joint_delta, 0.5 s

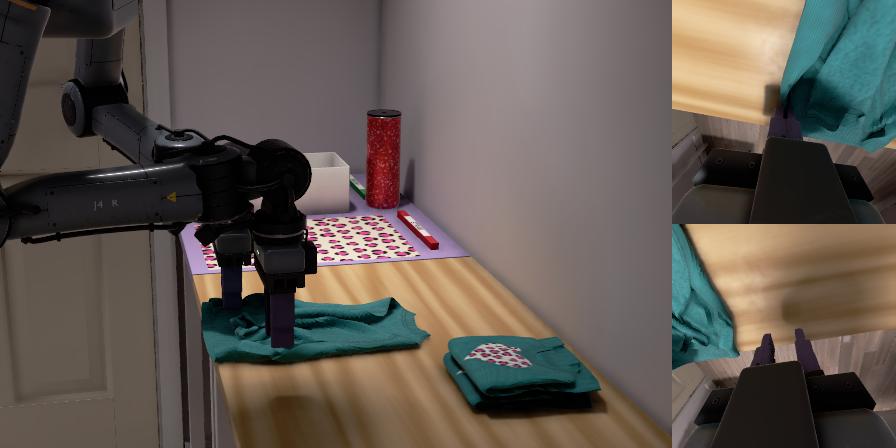R joints -22 8 -18 121 3 -97 6, 285 -167 91, 0 0 -100, 18 -98 0, 32. L joints -15 22 -52 113 40 -90 25, 210 110 32, -1 6 -100, 16 -98 -6, 4. Torso joints 626. Base. Camera 298 -1395 595, 5 96 -28, 100 -5 1

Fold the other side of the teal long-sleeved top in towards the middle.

L651524334474488385653496 B500500500
